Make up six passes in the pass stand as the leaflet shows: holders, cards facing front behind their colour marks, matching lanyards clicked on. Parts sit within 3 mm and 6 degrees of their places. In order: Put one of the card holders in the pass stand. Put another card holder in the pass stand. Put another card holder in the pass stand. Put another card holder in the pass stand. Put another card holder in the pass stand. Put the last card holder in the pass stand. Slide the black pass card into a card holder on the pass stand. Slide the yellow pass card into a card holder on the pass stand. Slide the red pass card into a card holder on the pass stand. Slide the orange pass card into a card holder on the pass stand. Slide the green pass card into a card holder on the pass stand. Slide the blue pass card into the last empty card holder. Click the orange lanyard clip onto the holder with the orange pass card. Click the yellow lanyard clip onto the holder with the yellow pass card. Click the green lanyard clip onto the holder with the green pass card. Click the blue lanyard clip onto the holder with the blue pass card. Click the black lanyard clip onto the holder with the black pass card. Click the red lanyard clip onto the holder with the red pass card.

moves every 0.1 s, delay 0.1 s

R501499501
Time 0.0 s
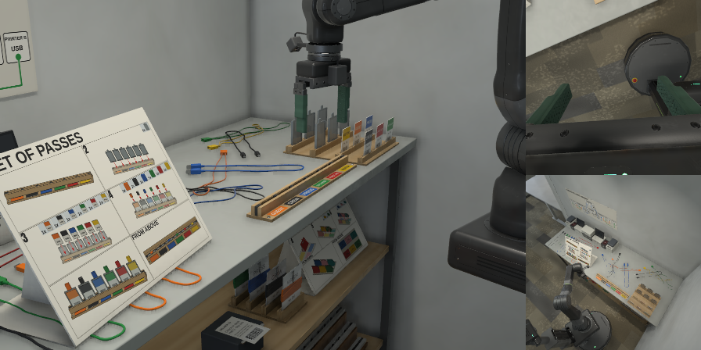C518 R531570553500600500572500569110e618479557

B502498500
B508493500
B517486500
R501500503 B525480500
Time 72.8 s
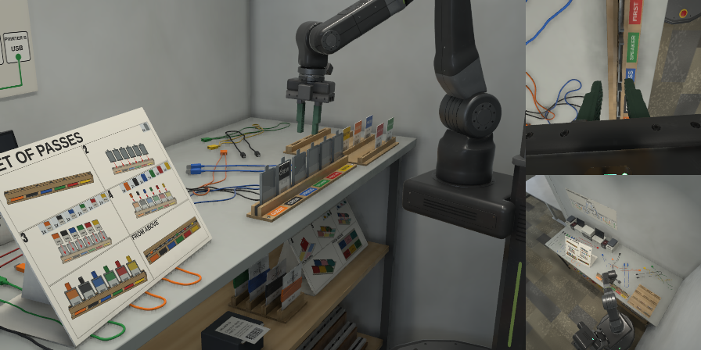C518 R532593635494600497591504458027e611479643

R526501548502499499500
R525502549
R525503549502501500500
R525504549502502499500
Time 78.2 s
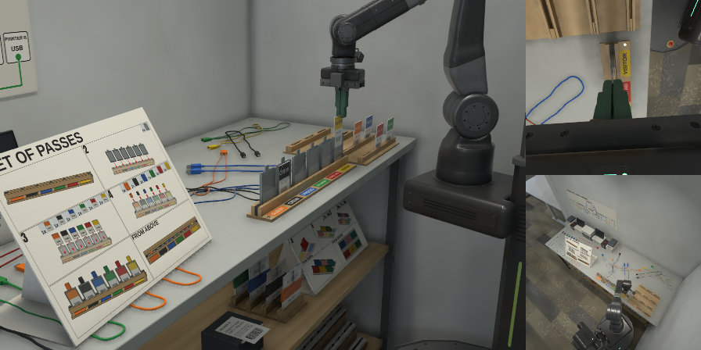C518 R555595668500600499586499449001e622477651

R501520500
R501511500
hold
hold
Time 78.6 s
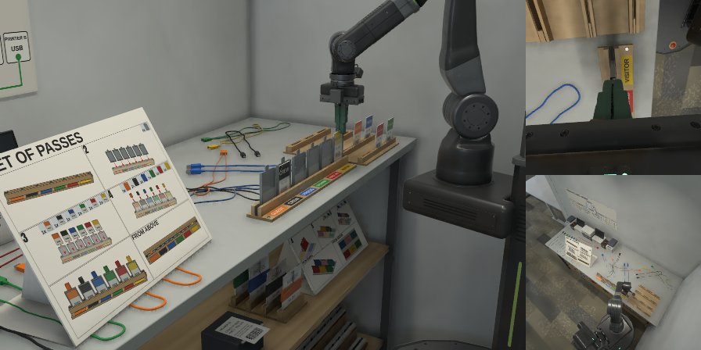C518 R555602668500600499586499449001e617477651

hold
R500500501500500500527
hold
hold
R501499500
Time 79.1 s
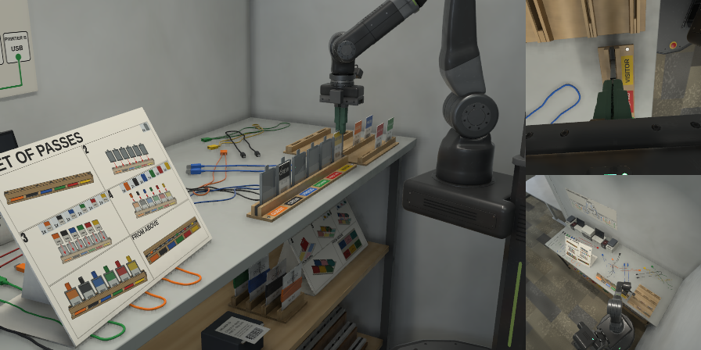C518 R555602668500600499586499449001e617477651

hold
hold
hold
hold
R507491508501498502500
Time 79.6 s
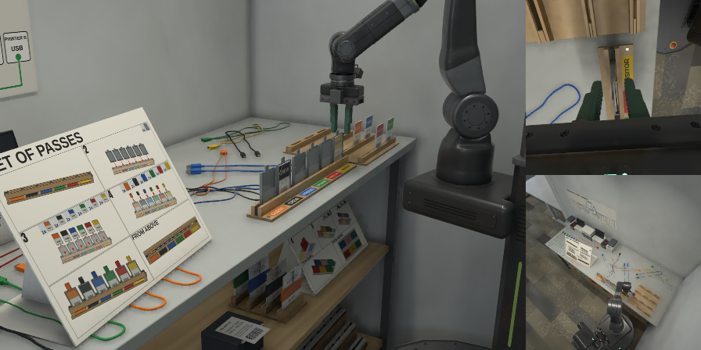C518 R555602668500600499586499449027e617477651

R514483517501497504500
R524486526500498504500
R530493532501499502500
R532499536
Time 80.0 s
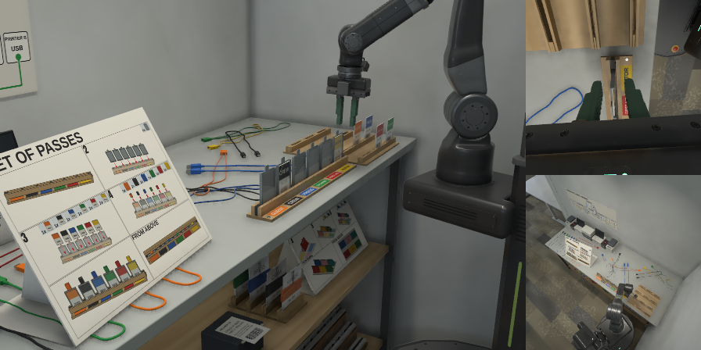C518 R562597677495600499588504452027e629476652

R532502537
R533504536501500498500
R533505536501501498500
R533506536501502498500
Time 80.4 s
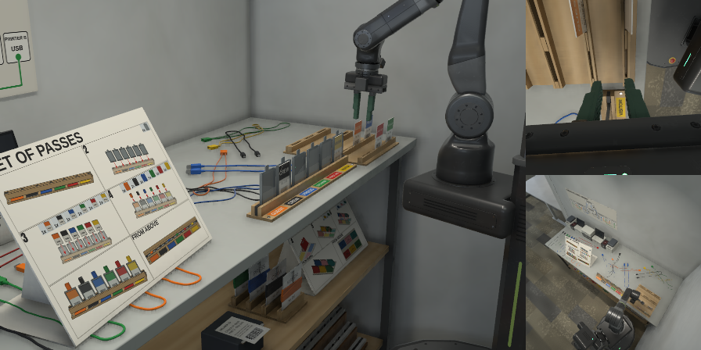C518 R576598693496600500588504452027e632476652

R532508535501502497500
R527508529500502497500
R521508523499501497500
R512505513
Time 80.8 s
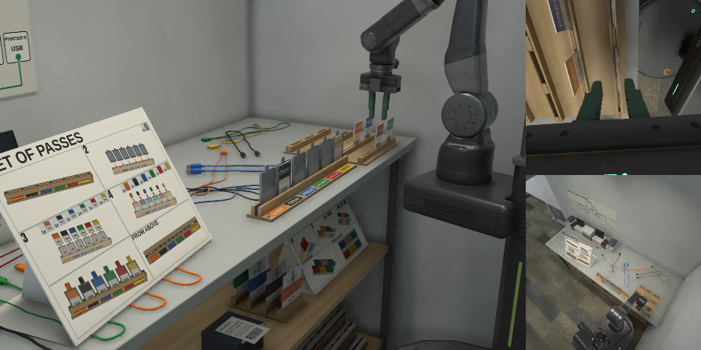C518 R589601707499600500586501449027e629476657

hold
hold
hold
R500508499501501500500
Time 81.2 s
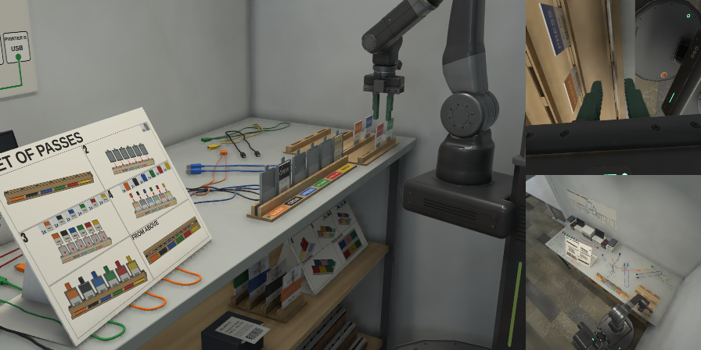C518 R591602709500600499586500449027e628476658

R500514499
R499511499
hold
hold
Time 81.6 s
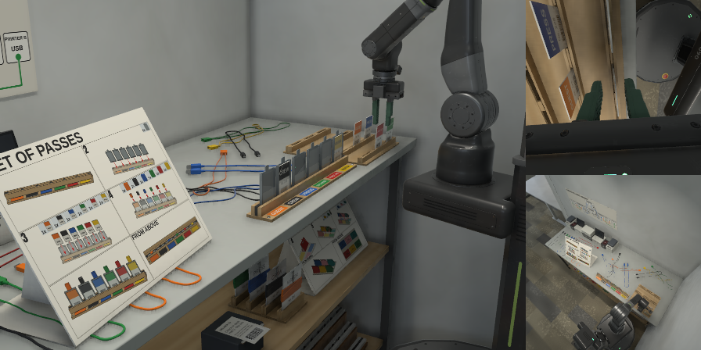C518 R590606709500600500586500449027e625477660

R501499500
R501499500500500500472
hold
R500500500
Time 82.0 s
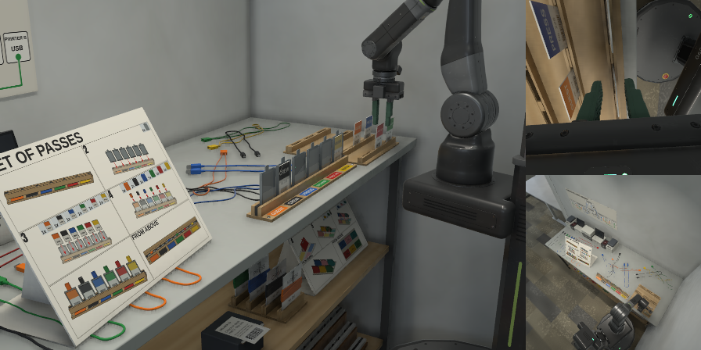C518 R590606709500600500586500449027e625477660

hold
hold
hold
hold
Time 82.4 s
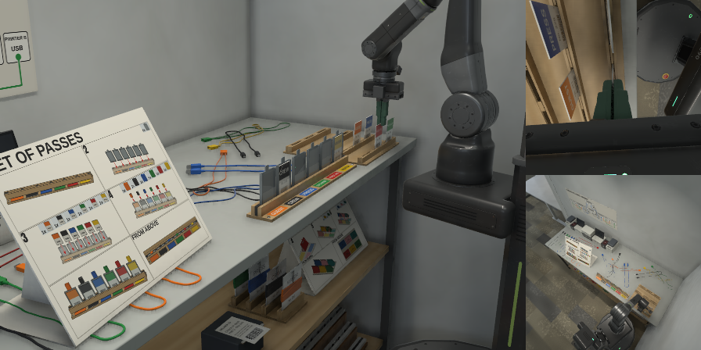C518 R590606709500600500586500449001e625477660

hold
R499487496
R496474491
R490473476501498501500
R483478463501496502500
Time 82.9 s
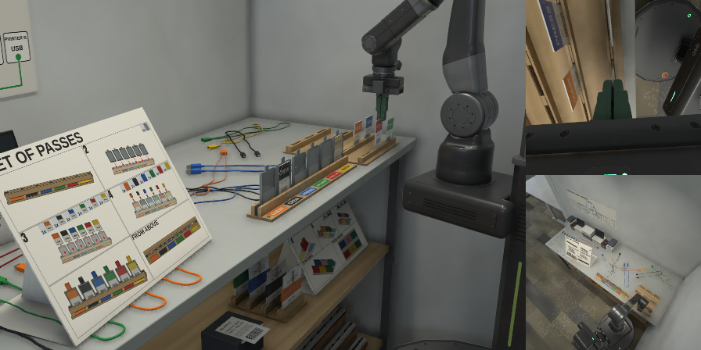C518 R590600707500600501586500449001e630476656

R480479457501496503500
R477480457500496503500
R475480458499495503500
R472481460499496502500
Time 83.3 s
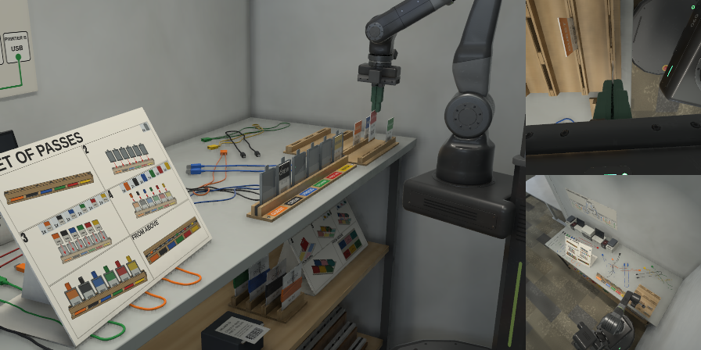C518 R580590687496600503589505455001e647476647

R470481461499497502500
R468482462
R466483464498500500500
R464484465497502500500
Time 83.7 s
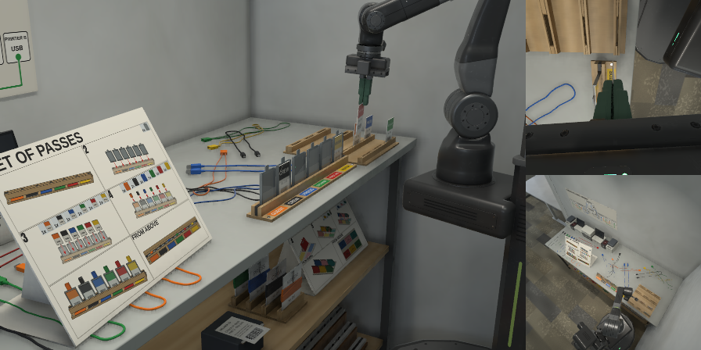C518 R567581670494600502590506458001e647476650

R461486467498504499500
R461489469499505498500
R466496474499505497500
R474502481499505496500
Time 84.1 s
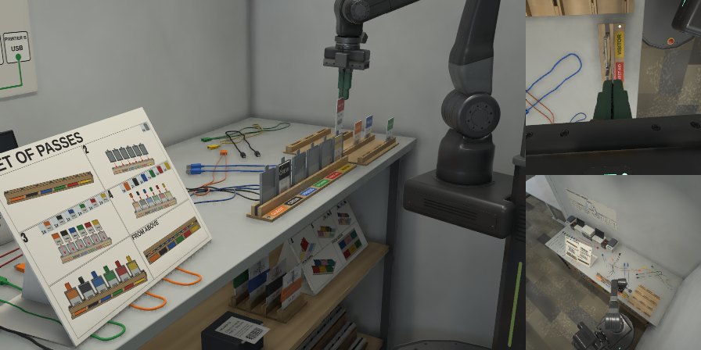C518 R551576656497600501588503452001e633476650

R485503490
hold
hold
hold
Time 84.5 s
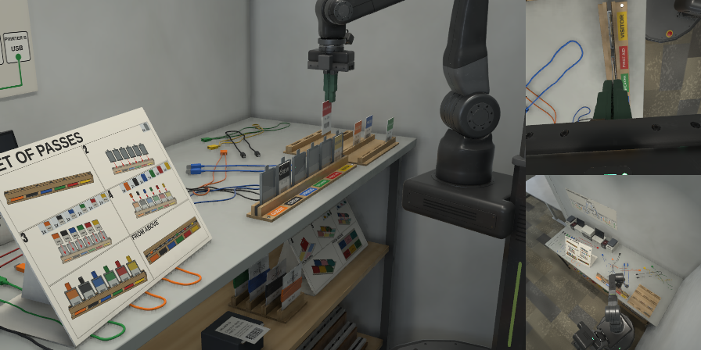C518 R545577652500600500586500449001e628476649

R501503501498501501500
R501507501497501502500
R501510501
R501511501
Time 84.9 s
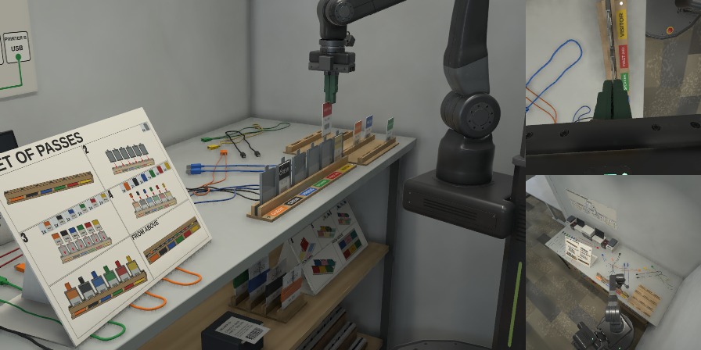C518 R545579652498600498586500449001e627476649

R500512501
R500513501
R500518501
R501524500
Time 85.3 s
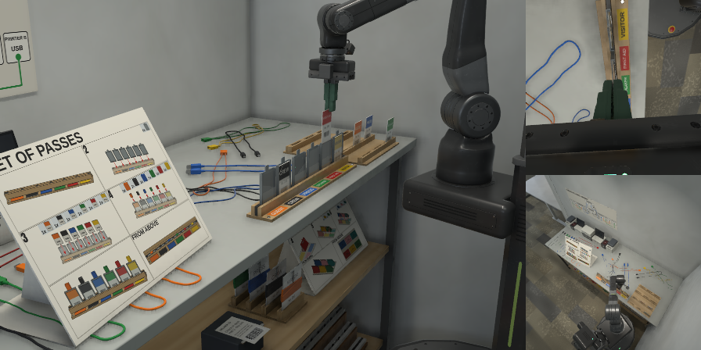C518 R545585652498600498586500449001e623476648

R500529500
R501531501
R501527501
R501520500
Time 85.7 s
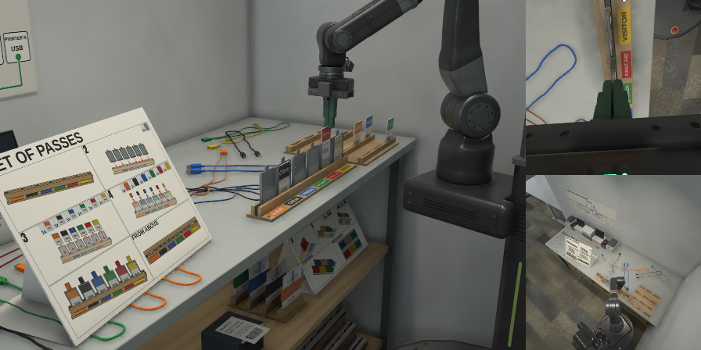C518 R545596652499600498586500449001e616478647

R501511500
hold
hold
hold
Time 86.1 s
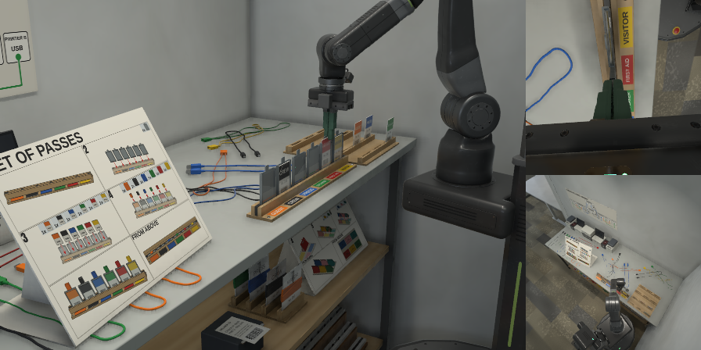C518 R545602652498600498586500449001e612478647

R500499501500499500527
hold
R501500500
hold
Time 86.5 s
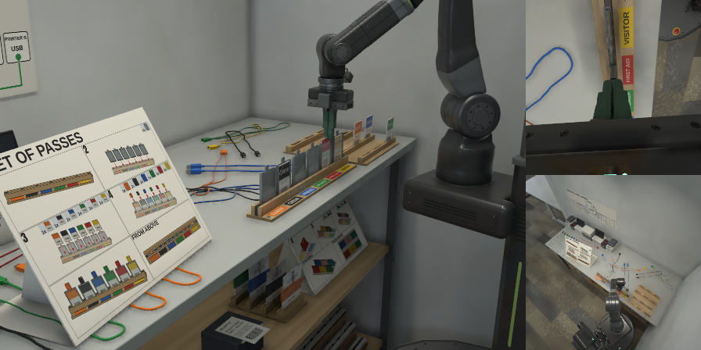C518 R545602652498600498586500449006e612478647

hold
hold
hold
hold
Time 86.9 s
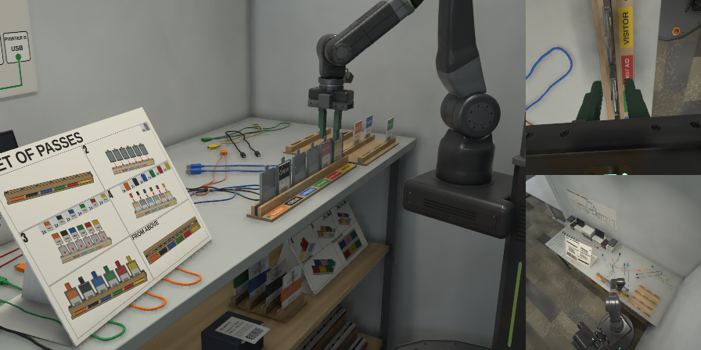C518 R545602652498600498586500449027e612478647

R504487510500499503500
R509476522500498505500
R517479535500498505500
R521489544501499503500
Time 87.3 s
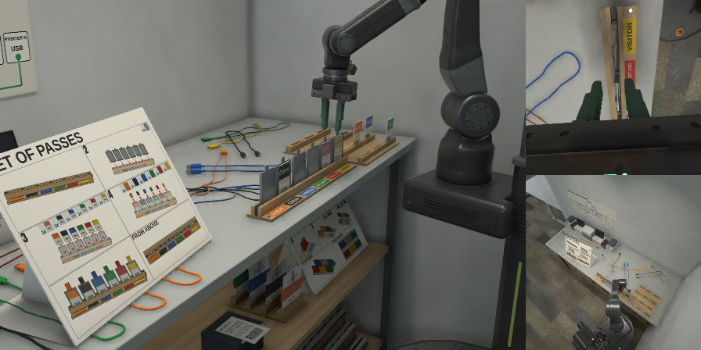C518 R549595661493600497587505451027e623476650

R523496548502500501500
R523500549502500499500
R524503550502501498500
R524506550502502498500
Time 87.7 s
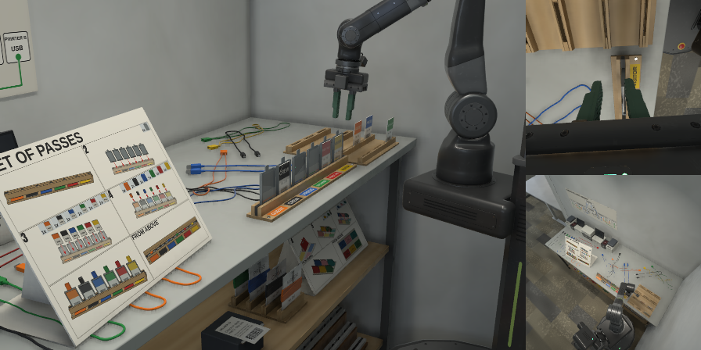C518 R559594682493600499587506451027e627476652

R524508549502502497500
R524509549502502497500
R524510549501501497500
R523511547500501497500
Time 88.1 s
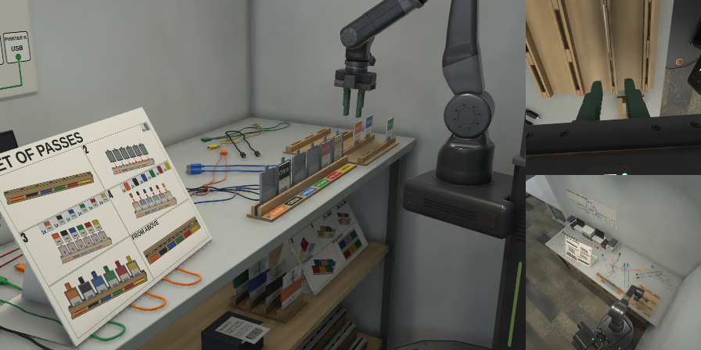C518 R569598704496600501586504449027e622477658

R520511541500501497500
R516509532500500497500
R509506518
R503502506
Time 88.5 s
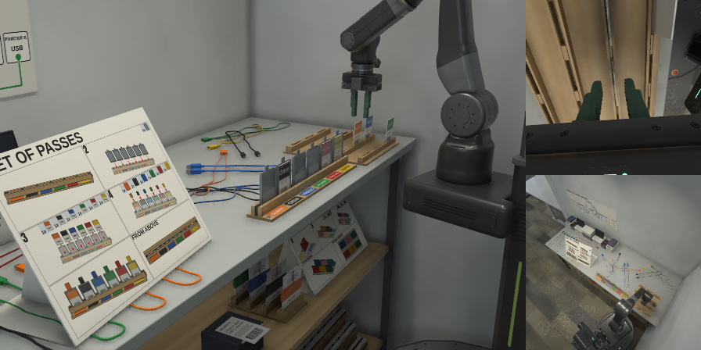C518 R576602718499600499586500449027e617479666

hold
hold
hold
hold
R499508498
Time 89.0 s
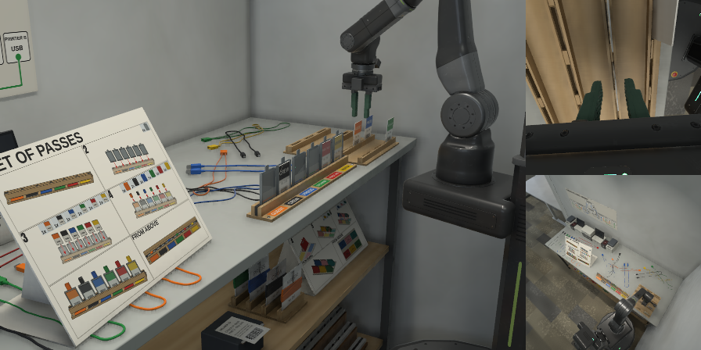C518 R576602718500600500586500449027e617479666

R499515498
R499511499
R500503499
hold
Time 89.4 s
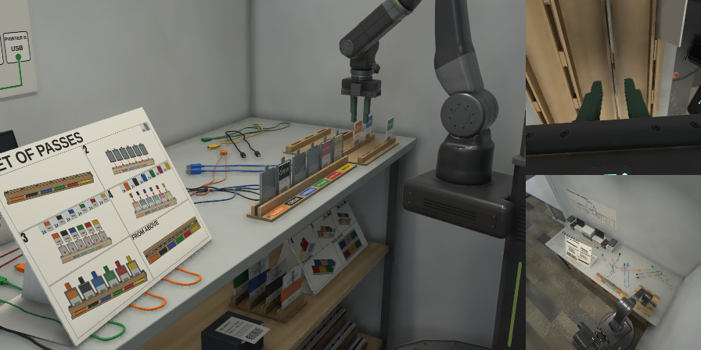C518 R575606718500600500586500449027e614479668

hold
R501500500500500500472
hold
hold
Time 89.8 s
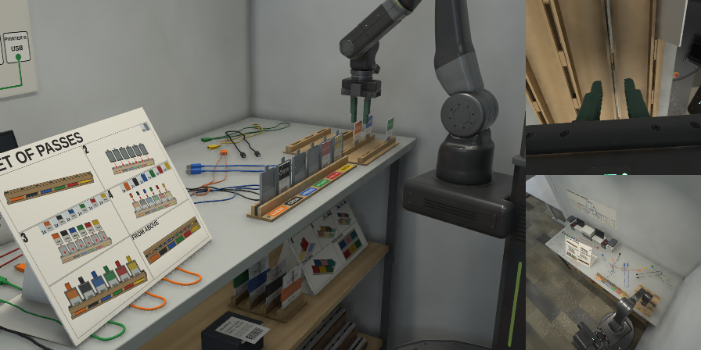C518 R575606717500600500586500449024e614479668

hold
hold
hold
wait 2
R498487496
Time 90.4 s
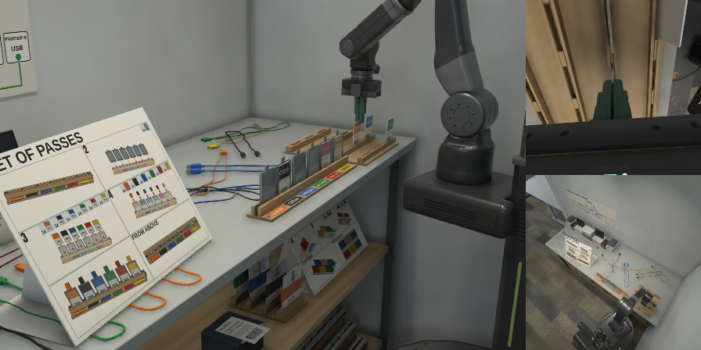C518 R575606717500600500586500449001e614479668

R494475490500499499500
R484477476500497499500
R474485464500496499500
R470489458500496499500
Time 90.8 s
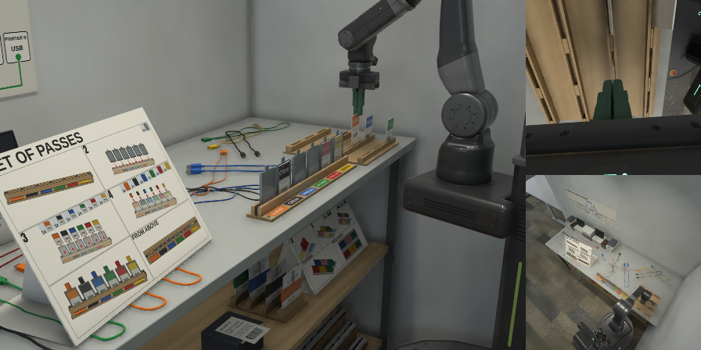C518 R570598710501600500587499451001e619478660

R470489457499495500500
R471489457499495500500
R471489457499496500500
R471489456500497500500
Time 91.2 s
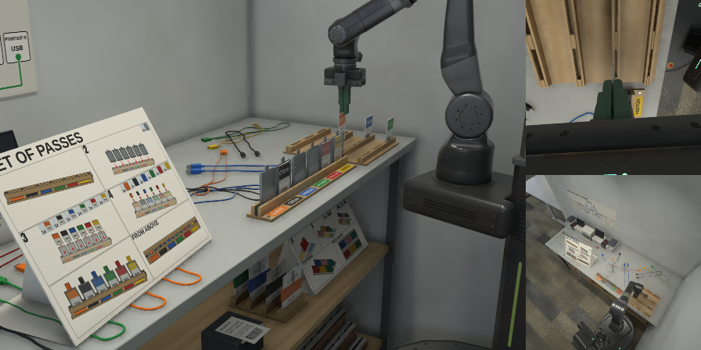C518 R557593691502600500590498457001e619477655

R472489456500497500500
R473489456499497500500
R473490456499498500500
R474490455500498500500
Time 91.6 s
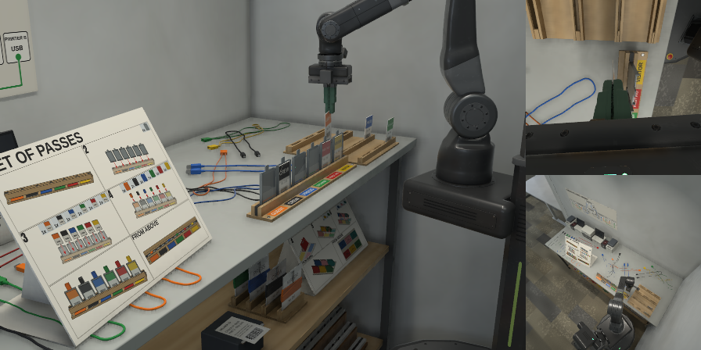C518 R547589674503600501592498461001e618477652

R475490454
R475490454
R475490454
R476491453
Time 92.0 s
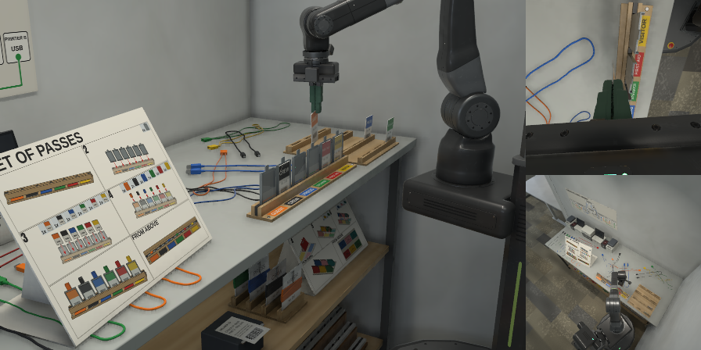C518 R534584651503600502593498463001e611479646

R477491453499501501500
R478491453499502501500
R478491453499503501500
R479492453500503501500
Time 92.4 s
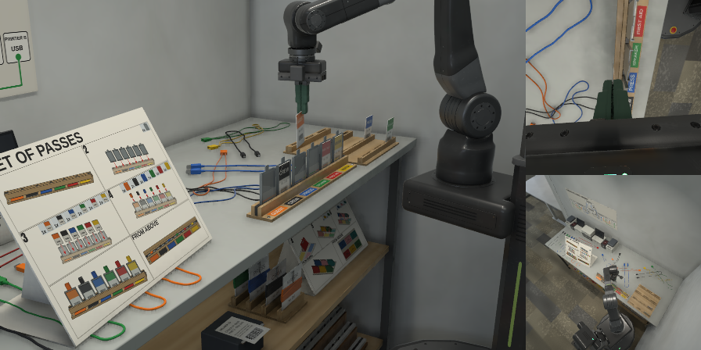C518 R524580630502600501592499461001e604481639

R480493452500503501500
R481493452499503501500
R481494452499504501500
R482495451499505501500
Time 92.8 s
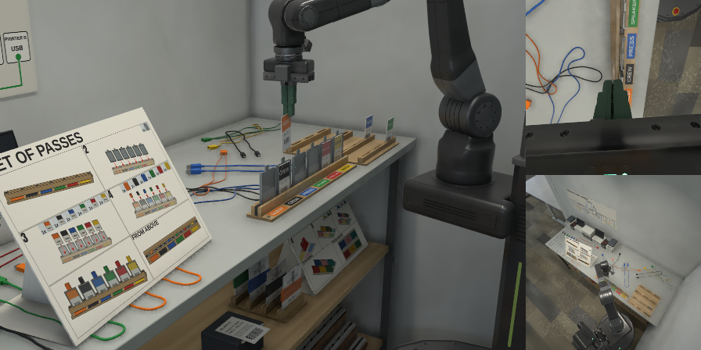C518 R515577609501600501590500456001e597485630

R483497452499505501500
R485501459499504501500
R489504469499503501500
R494502484499502500500
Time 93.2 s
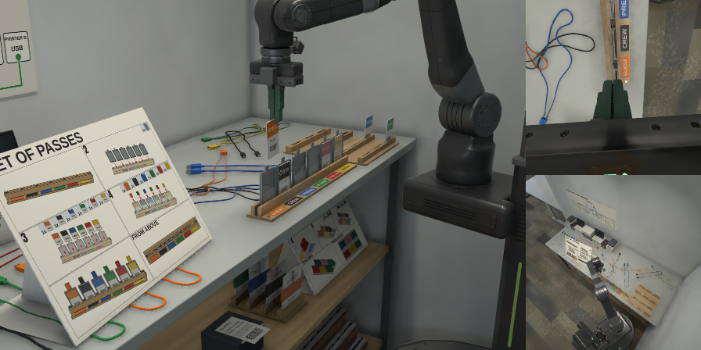C518 R508577591500600501587500451001e591490622

R499500496
hold
hold
hold
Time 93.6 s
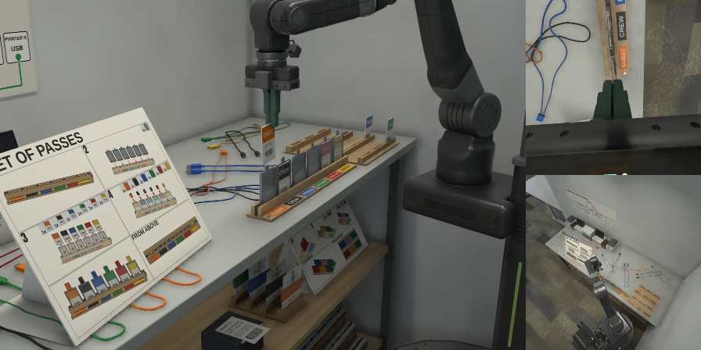C518 R507577586500600500586500449001e589492620

hold
R501500501498500502500
R501501501496500504500
R501502502496500503500
R500504501
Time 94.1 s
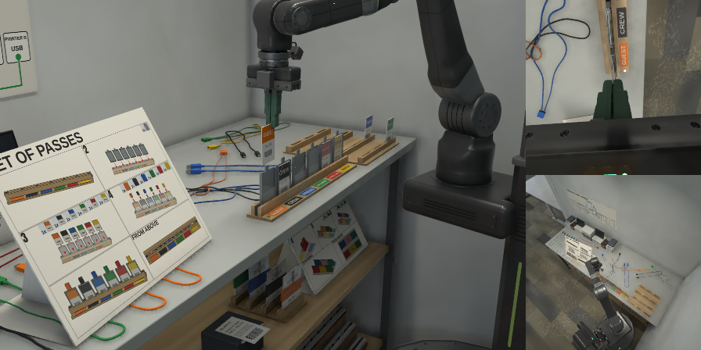C518 R507578586497600496586501449001e591490621

R500508501
R500511501
R501511501
R501512501
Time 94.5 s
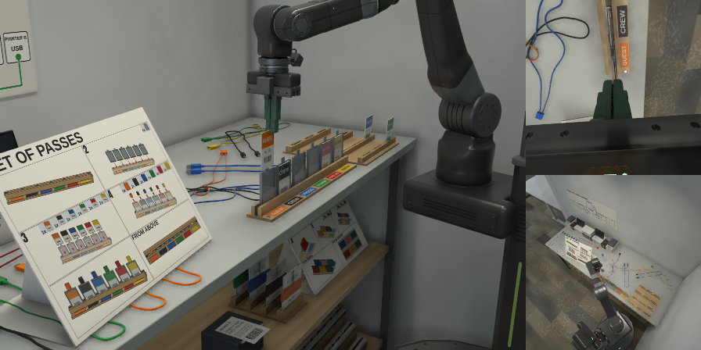C518 R507583587497600496586500449001e589491621

R501517501
R500524501
R500529501
R501530501
